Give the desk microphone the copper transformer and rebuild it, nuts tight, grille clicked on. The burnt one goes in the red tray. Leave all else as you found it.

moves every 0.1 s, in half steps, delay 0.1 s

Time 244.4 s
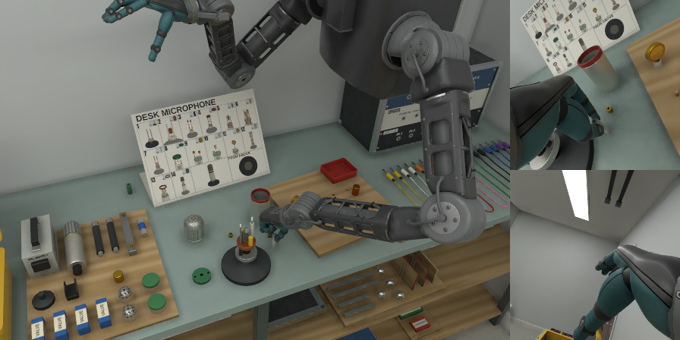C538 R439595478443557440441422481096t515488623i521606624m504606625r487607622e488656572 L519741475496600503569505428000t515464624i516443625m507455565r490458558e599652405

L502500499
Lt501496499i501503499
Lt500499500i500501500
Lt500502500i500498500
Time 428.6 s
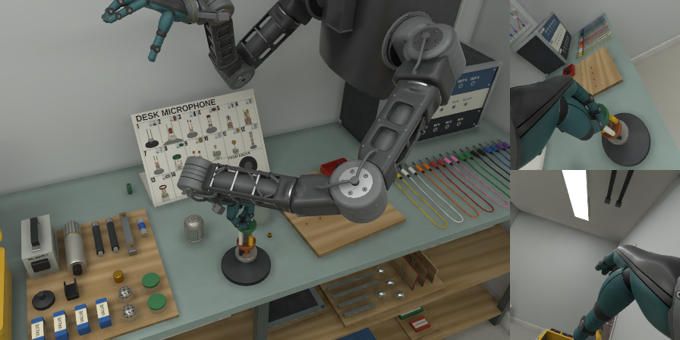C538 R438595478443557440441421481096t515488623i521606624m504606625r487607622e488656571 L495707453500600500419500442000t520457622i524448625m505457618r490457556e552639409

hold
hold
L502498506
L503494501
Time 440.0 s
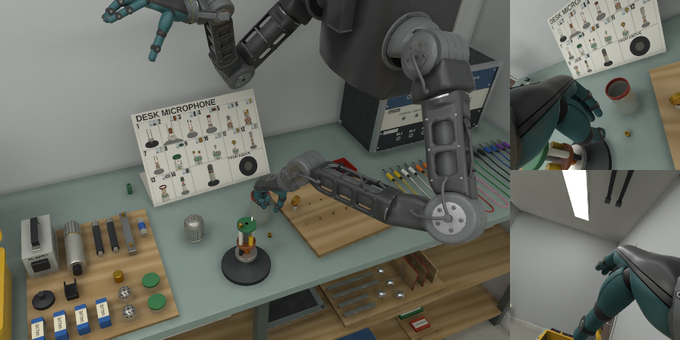C538 R439595478443557440441422481096t515488623i521606624m504606625r487607622e488656571 L516717481501600501584500445019t515470625i524436626m507436625r490459566e600652405

L505534507498458501500
L505534507500458500500
L504532505501460502500
L503534503498460501500
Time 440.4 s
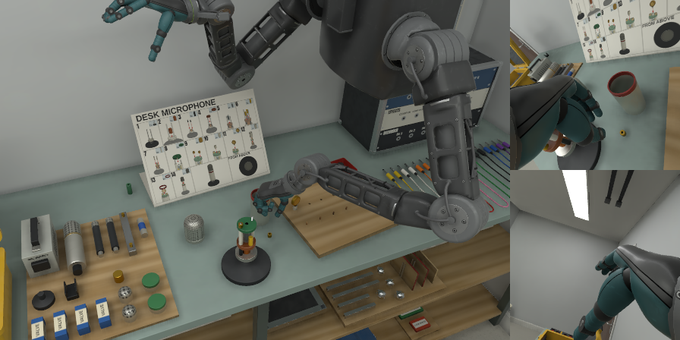C538 R439595478443557440441422481096t515488623i521606624m504606625r487607622e488656571 L517724482501600501596499471019t515470625i524436626m506436625r490459566e608659415

L501534504498460501500
L501534504500460500500
L501534504500460500500
L501534502498460501500
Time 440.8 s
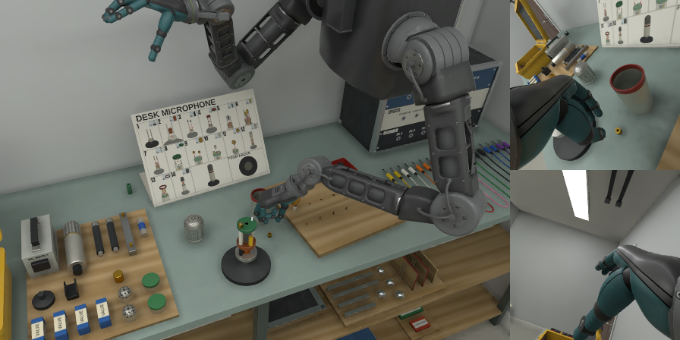C538 R439595478443557440441422481096t515488623i521606624m504606625r487607622e488656571 L518731483501600501600499499019t515470625i524436626m507436625r490459566e614665427

L501538502498464501500
L502542499498468501500
L500538500500480500500
L500530500500492500500
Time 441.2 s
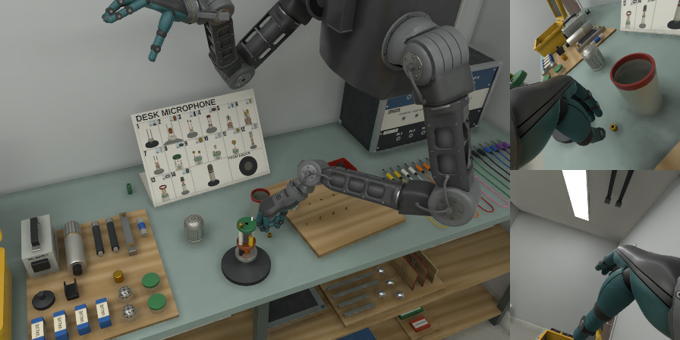C538 R439595478443557440441422481096t515488623i521606624m504606625r487607622e488656571 L518739483500600500597500523019t515470625i524436626m506436625r490459566e617670439

L500518500e494500500
hold
hold
hold
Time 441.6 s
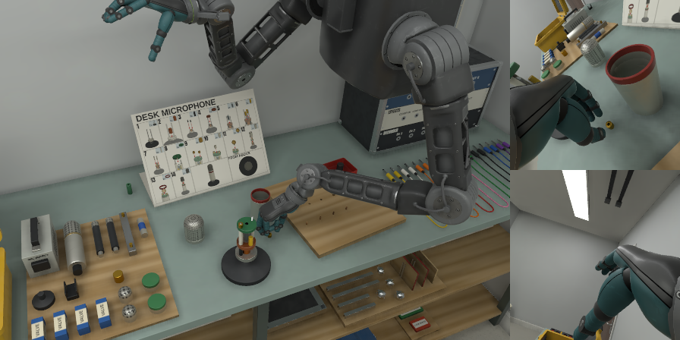C538 R439595478443557440441422481096t515488623i521606624m504606625r487607622e488656572 L518742483500600500597500524019t515470625i524436626m506436625r490459566e616670441

L498506505
L495512510
L494522513501498502500
L496528512
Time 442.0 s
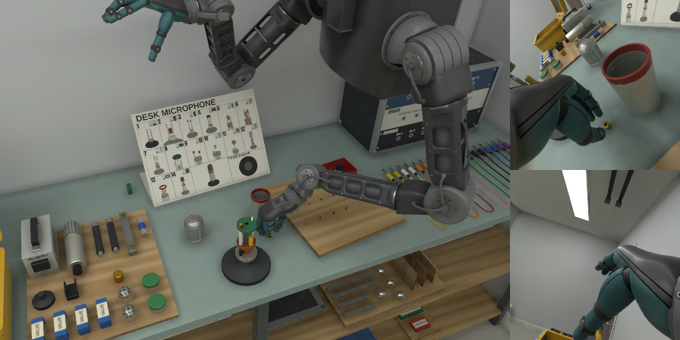C538 R439595478443557440441422481096t515488623i521606624m504606625r487607622e488656572 L518744485500600500597500524019t515470625i524436626m506436625r490459566e616671442

L498528507
L499520503
L500510500
hold
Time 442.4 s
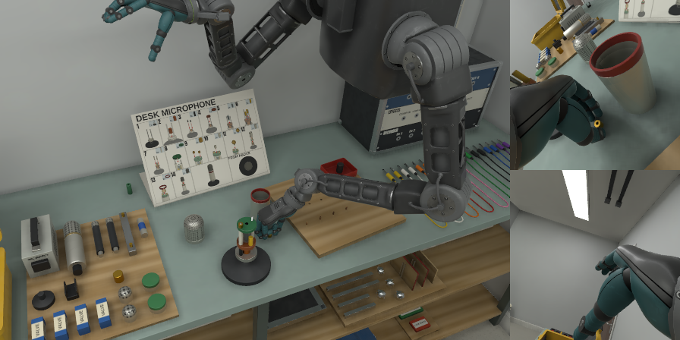C538 R439595478443557440441422481096t515488623i521606624m504606625r487607622e488656572 L517749486500600500597500525019t515470625i524436626m506436625r490459566e615672445

hold
Lt500495500i500506500m500505500
hold
Lt500495500i500506500m500505500
Lt500495500i500506500m500505500
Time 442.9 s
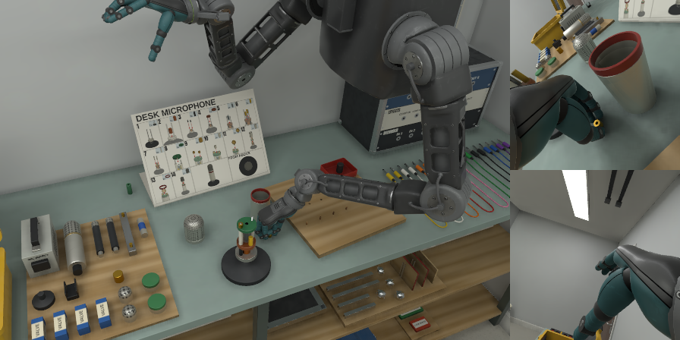C538 R439595478443557440441422481096t515488623i521606624m504606625r487607622e488656572 L517749486500600500597500525010t515466625i524441626m507441625r490459566e615672445

Lt500495500i500506500m500505500
Lt500499500i500507500m500505500
Lt500495499i499503499m500501499
Lt501490497i499503498m499503498r500500498
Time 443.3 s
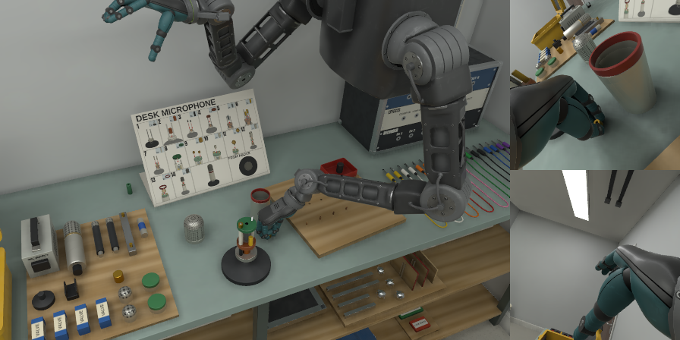C538 R439595478443557440441422481096t515488623i521606624m504606625r487607622e488656572 L517749486500600500597500525005t515464625i524445627m507444626r490459566e615672445

Lt501485494i498504497m499504497r500500497
Lt502487495
Lt501487496i498508497m500507497r500500497
Lt501489496r500500497
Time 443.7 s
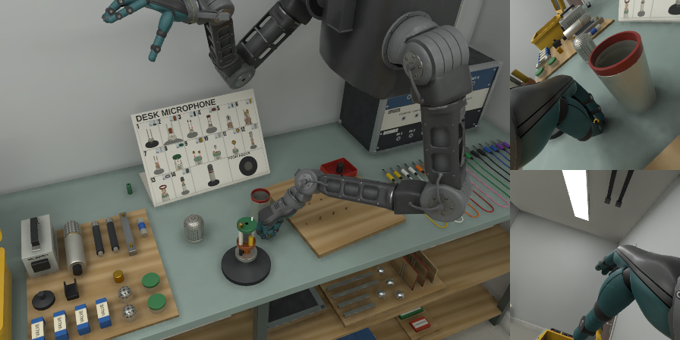C538 R439595478443557440441422481096t515488623i521606624m504606625r487607622e488656572 L517749486500600500597500525003t515462624i524445626m506444625r490459563e615672445

hold
Lt501488496r500499497
hold
L500498500
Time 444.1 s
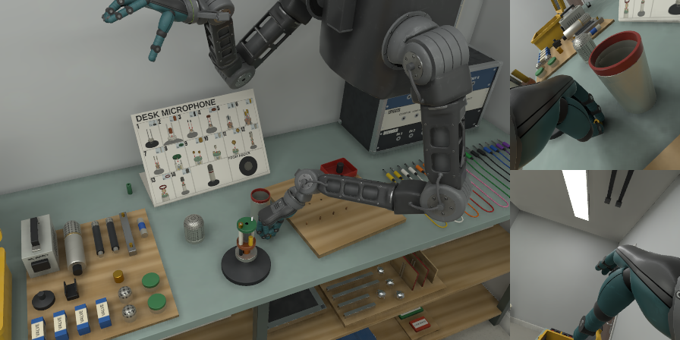C538 R439595478443557440441422481096t515488623i521606624m504606625r487607622e488656572 L517749486500600500597500525003t515463624i524446626m506444625r490459560e615672445

L500482500t502487496r500499498
L500462500
L499432498
L498410494r500499499e508492477
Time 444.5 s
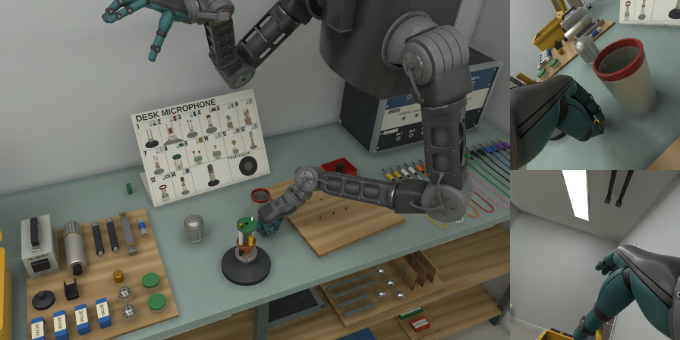C538 R439595478443557440441422481096t515488623i521606624m504606625r487607622e488656572 L517744486500600500597500525003t515463624i524446626m506444625r490458557e616671443

L496394489e504492473
L492390484e498492473
L486390475
L483394466
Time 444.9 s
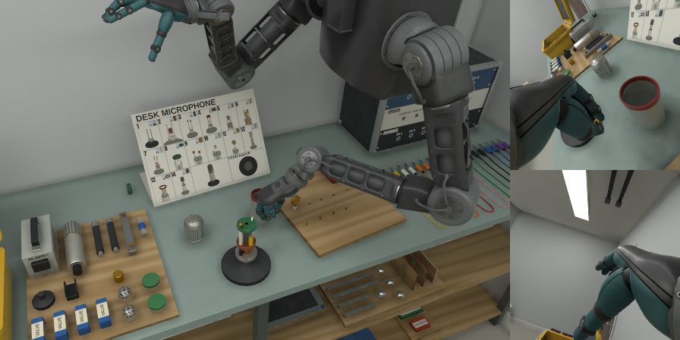C538 R439595478443557440441422481096t515488623i521606624m504606625r487607622e488656572 L516725484499600500597500525002t515463624i524446626m506444625r490457556e617670439

L476402454499502498500
L470410445
L461424431
L458442424
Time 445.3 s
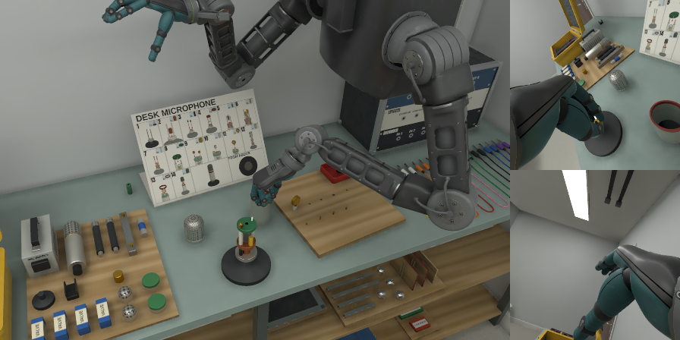C538 R439595478443557440441422481096t515488623i521606624m504606625r487607622e488656572 L511705475500600500597500525002t515463624i524446626m506444625r490457556e613669434

L460470430
L469494448
L482514470498500501500
L495522487e501496491
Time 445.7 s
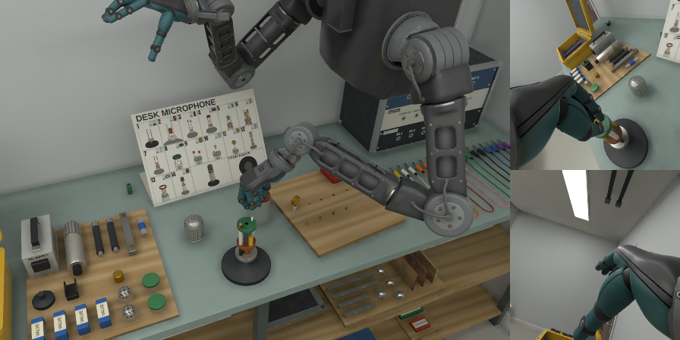C538 R438595478443557440441421481096t515488623i521606624m504606625r487607622e488656572 L504698462500600501597500525002t515463624i524446626m506444625r490457556e608667427

L500516500e502498495
hold
hold
hold
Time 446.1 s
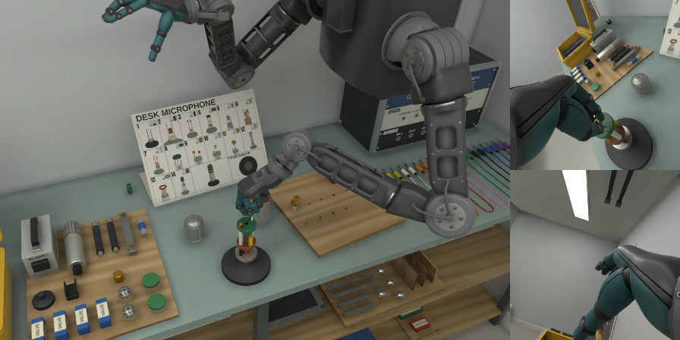C538 R439595478443557440441422481096t515488623i521606624m504606625r487607622e488656571 L503701460500600500597500525002t515463624i524446626m506444625r490457556e608666426

L500502500
L501504502
L501508502
L501510502
L500510500
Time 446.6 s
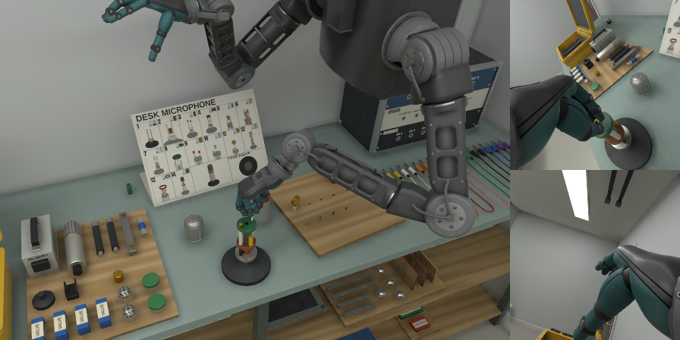C538 R439595478443557440441422481096t515488623i521606624m504606625r487607622e488656571 L503702460500600500597500525002t515463624i524446626m506444625r490457556e608666426

L500510500
L500510500
L500510500
L500506500
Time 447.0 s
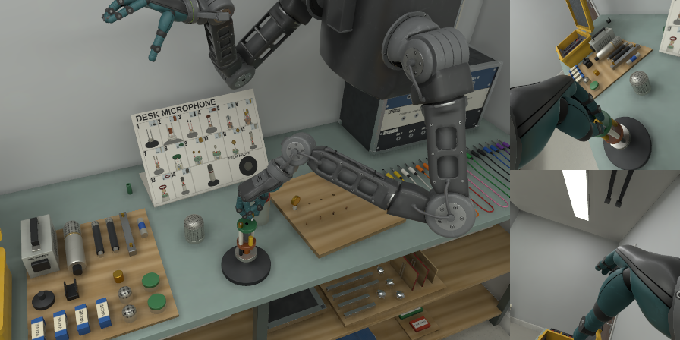C538 R439595478443557440441422481096t515488623i521606624m504606625r487607622e488656571 L503704460500600500597500525002t515463624i524446626m506444625r490457556e609667427

L500504500
L500500500
hold
hold
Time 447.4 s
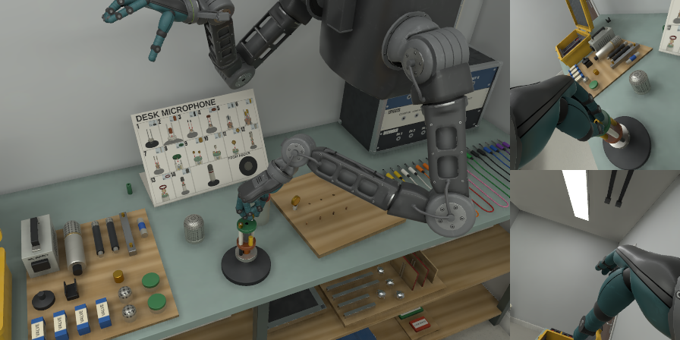C538 R439595478443557440441422481096t515488623i521606624m504606625r487607622e488656571 L503704460500600500597500525002t515463624i524446626m506445625r490457556e609667427

hold
hold
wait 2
L500502500
L500504500
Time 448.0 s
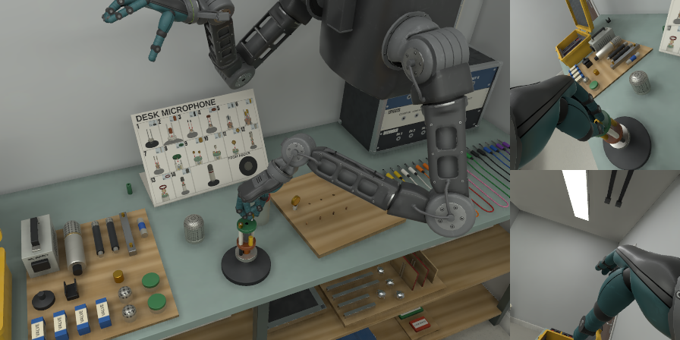C538 R439595478443557440441422481096t515488623i521606624m504606625r487607622e488656571 L503704460500600500597500525003t515463624i524446626m506445625r490457556e609667427

L500506500
L500506500
L500506500
L500506500
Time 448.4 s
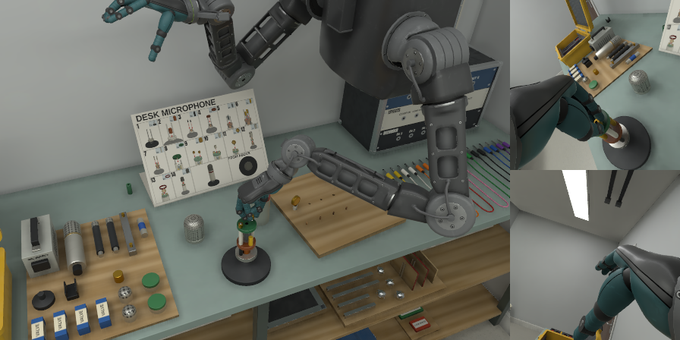C538 R439595478443557440441422481096t515488623i521606624m504606625r487607622e488656571 L503705460500600500597500525002t515463624i524446626m506445625r490457556e609667427

L500506500
L500506500
L500506500
L499504498
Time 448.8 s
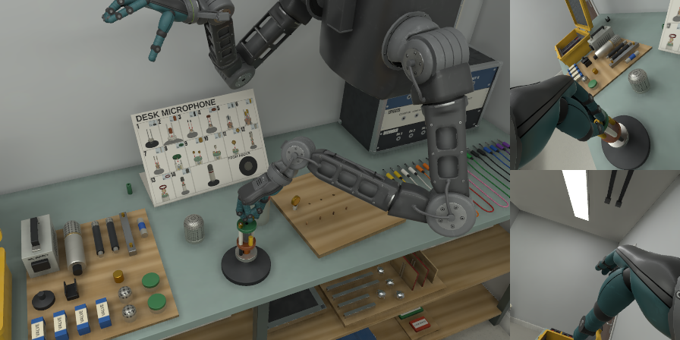C538 R439595478443557440441422481096t515488623i521606624m504606625r487607622e488656571 L503707460500600500597500525003t515463625i524446625m506445625r490457556e609667427

L500500500
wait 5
L499500498500542500500
L499502498500584500500
L499502498500606500500
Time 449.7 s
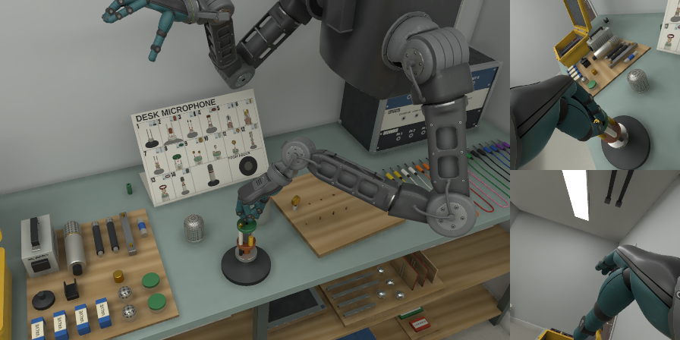C538 R439595478443557440441422481096t515488623i521606624m504606625r487607622e488656571 L503707460500600500599500516002t515463625i524446625m506445625r490457556e609665424

L499502498500606500500
L499500498502604499500
L499502498502602499500
L497502499502602499500
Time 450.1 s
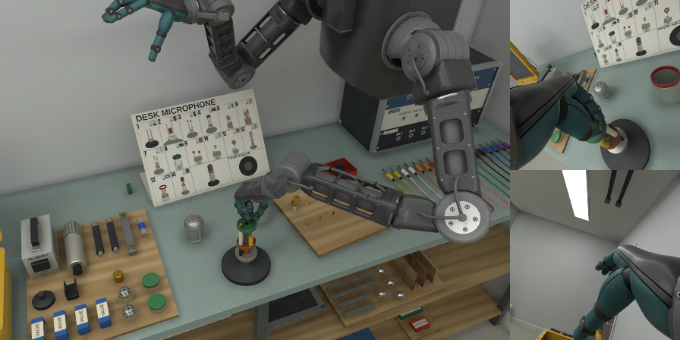C538 R439595478443557440441421481096t515488623i521606624m504606625r487607622e488656572 L503706460500600499579500439002t516463625i524446625m506446625r490457556e598648401

L497502499500602500500e428490491
L497500499500604500500t499487496m500504498
L498500501500606500500
L498500501502608499500
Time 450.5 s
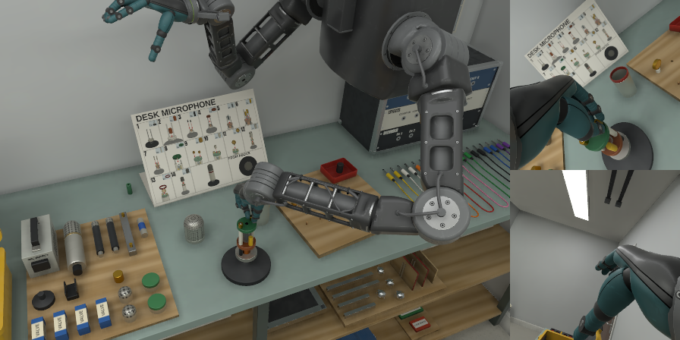C538 R439595478443557440441422481096t515488623i521606624m504606625r487607622e488656571 L502706460500600499530500404002t517463625i524446626m506446625r490457556e587646400

L496500501502608499500
L496500501500608500500
L499500503498608501500
L499500503498608501500
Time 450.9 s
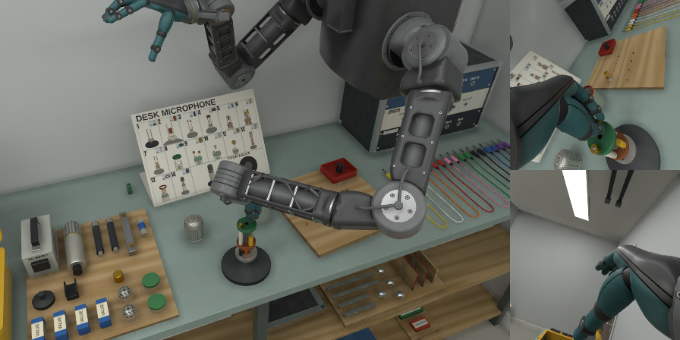C538 R439595478443557440441422481096t515488623i521606624m504606625r487607622e488656571 L502706460499600501457500410002t516463625i524446626m506445625r490457556e569647405

L499500503499604498500e418478532
L499500503499574498500
hold
L501500502500508500500
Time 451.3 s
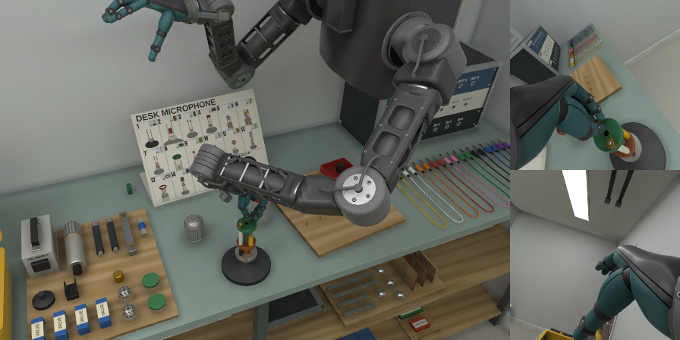C538 R438595478443557440441421481096t515488623i521606624m504606625r487607622e488656571 L502706460500600501410500456003t516463625i524445626m507445625r490457556e554643411

hold
hold
L501500502500498500500t499492498i499504499m500503499
L501500502500494500500t500499500i500501500m500501500
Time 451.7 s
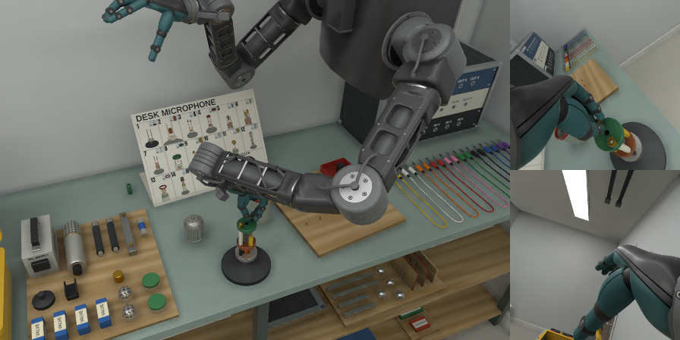C538 R439595478443557440441422481096t515488623i521606624m504606625r487607622e488656571 L502706460500600500409500459003t516463625i524445626m507445625r490457556e554643411

L501500502500490500500t500502500i500498500m500498500
L500500500500484500500t500503500i500496500m500496500
L500498500500450500500t500506499i500491499m500492499r500501501
L499498498500412500500t499506499i499492499m500493500r500501505e561506468
